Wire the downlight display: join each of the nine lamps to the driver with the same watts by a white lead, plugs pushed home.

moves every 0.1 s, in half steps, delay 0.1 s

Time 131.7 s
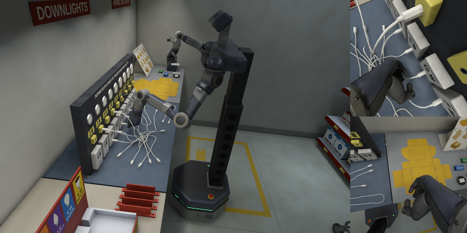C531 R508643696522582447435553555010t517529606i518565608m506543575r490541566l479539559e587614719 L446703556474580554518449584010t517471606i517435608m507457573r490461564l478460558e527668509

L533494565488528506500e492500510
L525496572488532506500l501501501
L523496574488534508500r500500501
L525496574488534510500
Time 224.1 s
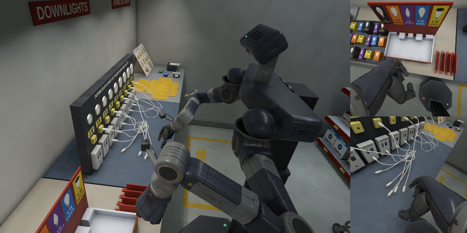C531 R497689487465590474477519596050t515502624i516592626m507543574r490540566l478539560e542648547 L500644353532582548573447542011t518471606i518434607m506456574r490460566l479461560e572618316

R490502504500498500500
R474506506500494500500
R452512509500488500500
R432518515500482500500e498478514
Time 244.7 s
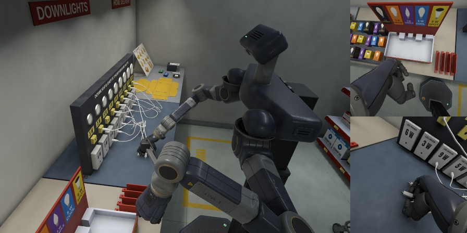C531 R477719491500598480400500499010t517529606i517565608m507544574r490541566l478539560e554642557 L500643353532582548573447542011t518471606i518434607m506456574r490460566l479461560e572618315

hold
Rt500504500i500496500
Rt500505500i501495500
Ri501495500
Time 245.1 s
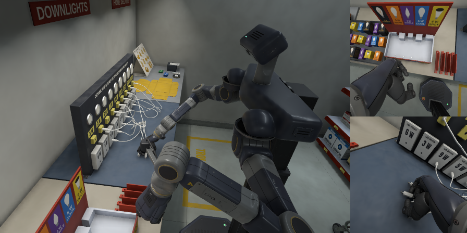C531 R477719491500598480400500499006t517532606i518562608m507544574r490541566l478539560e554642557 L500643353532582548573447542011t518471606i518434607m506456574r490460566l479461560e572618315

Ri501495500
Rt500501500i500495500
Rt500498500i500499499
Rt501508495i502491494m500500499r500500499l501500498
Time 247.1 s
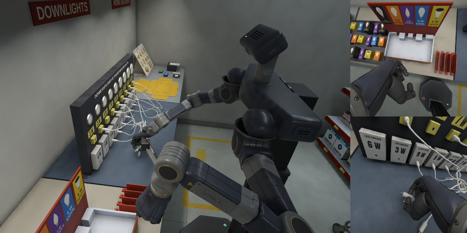C531 R464707488489595471418508557000t518536606i519557607m507545562r490542556l478541551e545650546 L500643353532582548573447542011t518471606i518434607m506456574r490460566l479461560e572618316

R476500496494536500500
R476498496494536502500
R476498494494536502500
R476498494492536502500
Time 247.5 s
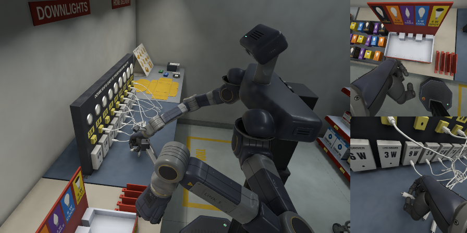C531 R458707487480593470437511577000t518536606i519557607m507545562r490542556l478542551e539653539 L500644353532582548573447542011t518471606i518434607m506456574r490460566l479461560e572618316

R476498496492538502500e470504464
R476500496494538504500e468500464
R476500496494536504500
R476498496494536504500
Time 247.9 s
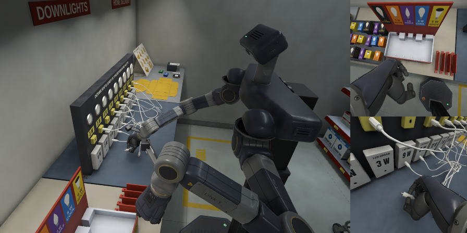C531 R451707486470591472461515591000t518536606i519557607m507545562r490542556l478542551e533654531 L500644353532582548573447542011t518471606i518434607m506456574r490460566l479461560e572618316

R476498494494538504500
R476498494494538506500
R476498496496538506500
R474500496496536506500e469486454
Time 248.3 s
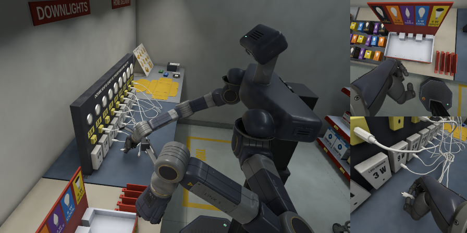C531 R445707484460589478488518598000t518536606i519557607m507545562r490542556l478542551e527654521 L500644353532582548573447542011t518471606i518434607m506456574r490460566l479461560e572618315

R470502496496532504500
R466502498496528504500
R462506500496518504500
R460510503498510502500
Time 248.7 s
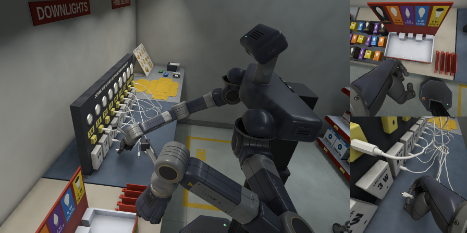C531 R437708484454587485507521598000t518536606i519557607m507545562r490542556l478542551e521651511 L500644353532582548573447542011t518471606i518434607m506456574r490460566l479461560e572618315

R468510506
R478506504t504526481i506474480r500501500
R492502502500500502500
R500498502
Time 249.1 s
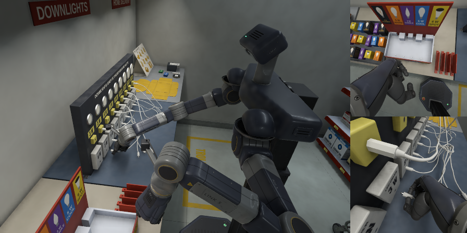C531 R432710484453587485509521597000t518536606i519557607m507545562r490543556l478542551e518649506 L500644353532582548573447542011t518471606i518434607m506456574r490460566l479461560e572618315

hold
hold
hold
hold
R490502504500502492500
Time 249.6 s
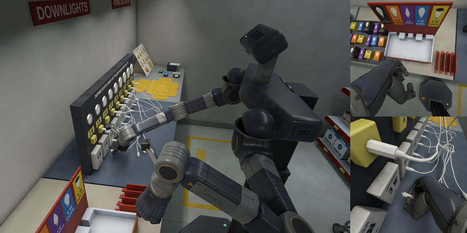C531 R432710484453587485509521597000t518536606i519557607m507545562r490543556l478542551e518649506 L500644353532582548573447542011t518471606i518434607m506456574r490460566l479461560e572618315

R482504506498502484500
R484500504498502488500
R488498502
R492498502
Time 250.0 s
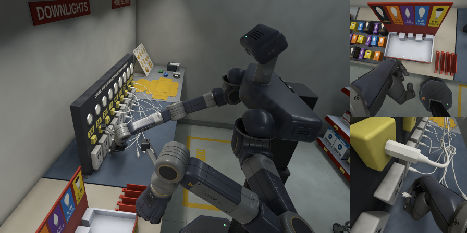C531 R428711485460590486512521597000t518536606i519557607m507545562r490543556l478542551e515644499 L500644353532582548573447542011t518471606i518434607m506456574r490460566l479461560e572618315

R496498502
R498498502
hold
hold
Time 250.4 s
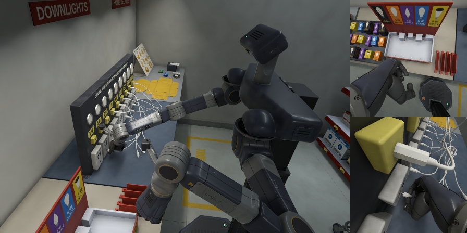C531 R427711485460590486512521597000t517537606i519557608m507545562r490543556l478542551e515643497 L500643353532582548573447542011t518471606i518434607m506456574r490460566l479461560e572618315

R498494502
R498492502
R498490502
R498488502
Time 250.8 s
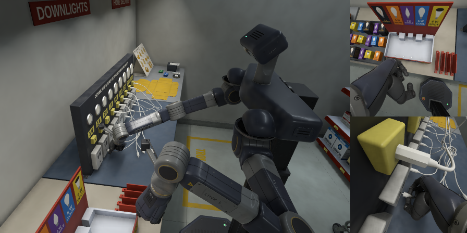C531 R427710485460590486512521597000t517537606i519557608m507545562r490543556l478542551e514643497 L500643353532582548573447542011t518471606i518434607m506456574r490460566l479461560e572618316

hold
R498492500
R496494498
R496496498
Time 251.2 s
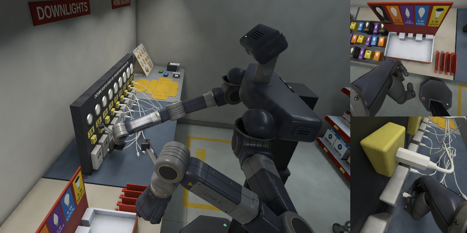C531 R427710485460591486512521597000t517537606i519557608m507545562r490543556l478542551e514643497 L500643353532582548573447542011t518471606i518434607m506456574r490460566l479461560e572618315

R494496498
R494496500
R494494502
R492490504
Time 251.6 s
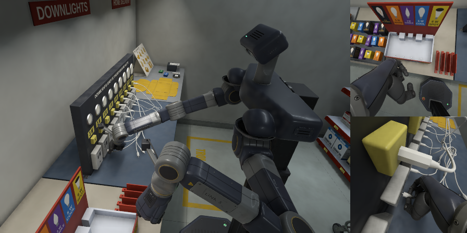C531 R427710485460590486512521597000t517537606i518557608m507545562r490543556l478542551e514642496 L500643353532582548573447542011t518471606i518434607m506456574r490460566l479461560e572618316

R490490502
R488490498
R482490494
R478490494
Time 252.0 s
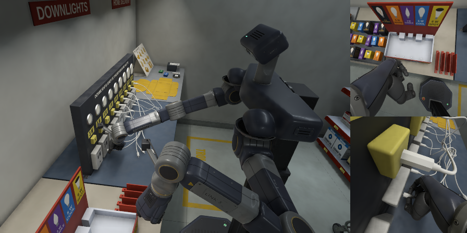C531 R425710485460591486513521597000t516537606i518557608m507545562r490543556l478542551e513641493 L500643353532582548573447542011t518471606i518434607m506456574r490460566l479461560e572618316

R480490494
R480488496
R482488496
R484486494
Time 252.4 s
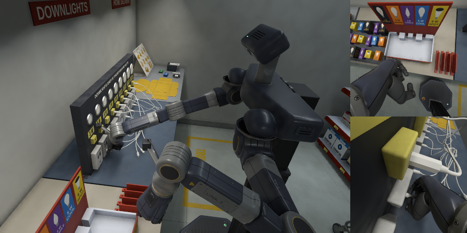C531 R424710485460591486514521597000t514538605i518558608m507545562r490543556l478542551e513638487 L500643353532582548573447542011t518471606i518434607m506456574r490460566l479461560e572618316

R488488494
R490490496
R492490496
hold
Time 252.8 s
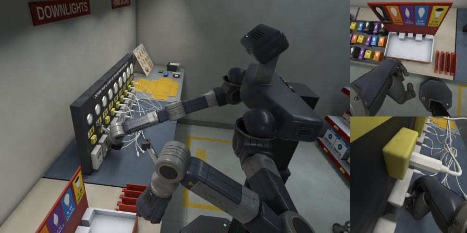C531 R424710485460591486513521597000t514538605i518559608m507545562r490543556l478542551e513639490 L500643353532582548573447542011t518471606i518434607m506456574r490460566l479461560e572618316

hold
hold
R494494498t504513492i503484491
R498496500t500501500i500499500
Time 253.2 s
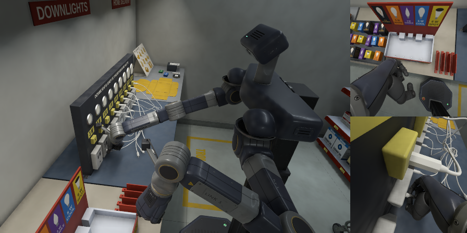C531 R424710485460591486513521597000t514538605i518558608m507545562r490543556l478542551e513640490 L500643353532582548573447542011t518471606i518434607m506456574r490460566l479461560e572618316

R500498500t500499500i500501500
Rt500497500i499502500
Rt500496500i499502499
R504496500t501492501i499506499m500499503r500499502l500499501
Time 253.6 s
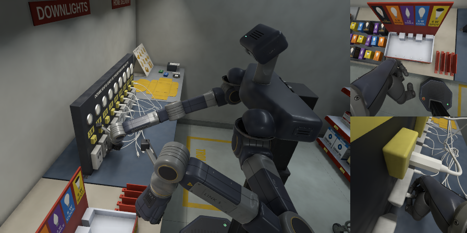C531 R424710485459590486512521597004t513535605i518562609m507545562r490543556l478542551e513640492 L500644353532582548573447542011t518471606i518434607m506456574r490460566l479461560e572618315

R512484502t501485501i498515498m500499506r500500504l501498505
R522474504t500481506i497524505m499500507r500499505l500499504
R542472507500502498500t500482513i498523516m499500506r500499503l501498504e511516560
R562472507500500498500t500482517i499511516m500500505r500497504l500499504e519524574
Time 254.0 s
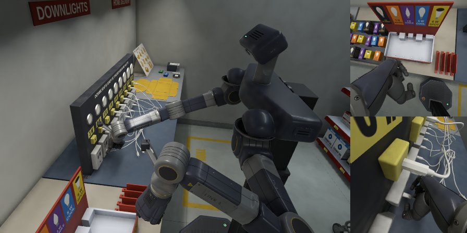C531 R428705485460590486512521597036t514515612i514587617m506544570r490542561l478540555e514643501 L500644353532582548573447542011t518471606i518434607m506456574r490460566l479461560e572618315

R568478509500492498500t503489512m500499504l501499504e529530576
R562484509500482500500t502495505i500500503r500499503e533530568
R546490509500474500500t500498501r500500502e533524560
R532496510500466500500t500498500m500500501r500500502l500500501e531518554
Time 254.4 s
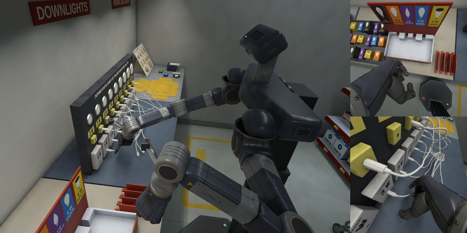C531 R441702486462590481501520598048t516504625i514591626m506543574r490540565l479539559e522649517 L500643353532582548573447542011t518471606i518434607m506456574r490460566l479461560e572618315

R522498512500462500500t499498500e529512550
R518500512500462500500
R518498512498462500500
R520498512498462500500
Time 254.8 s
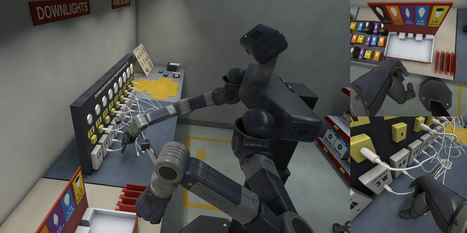C531 R445702488469590471473520594050t515502625i514591626m506543574r490540566l479539560e529652528 L500644353532582548573447542011t518471606i518434607m506456574r490460566l479461560e572618315

R520498514500462500500
R520498512500462502500e531500542
R518498512500462502500
R518498512500462500500
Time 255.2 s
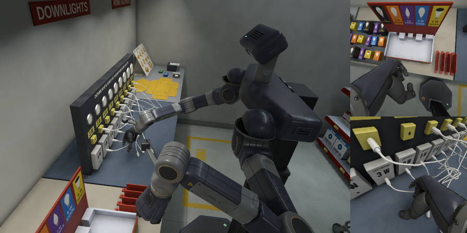C531 R449701490477590464447520582050t515502625i514591626m506543574r490540566l479539560e536653537 L500644353532582548573447542011t518471606i518434607m506456574r490460566l479461560e572618315

R518498512498462500500
R520498512498462500500
R520498512500462500500e528490532
R518496512500462502500e524486530
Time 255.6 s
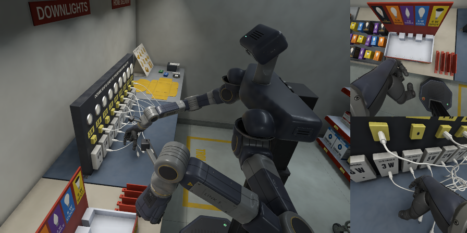C531 R453701492489590458426520564050t515502625i514591626m506543574r490540566l479539560e543652544 L500643353532582548573447542011t518471606i518434607m506456574r490460566l479461560e572618316

R518498514500462502500e524486528
R518498512500462500500
R518498512500462500500
R518498512498462500500
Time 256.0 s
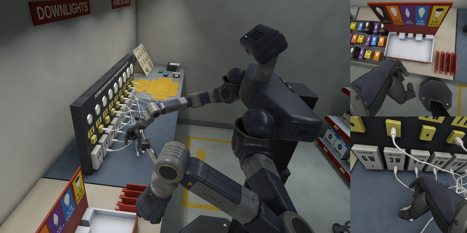C531 R457701495501590457410520540050t515502625i514591626m506543574r490540566l479539560e548649549 L500643353532582548573447542011t518471606i518434607m506456574r490460566l479461560e572618316

R518496512498462500500
R518498510500462500500
R520498510500462502500e506486512
R520498512500462500500
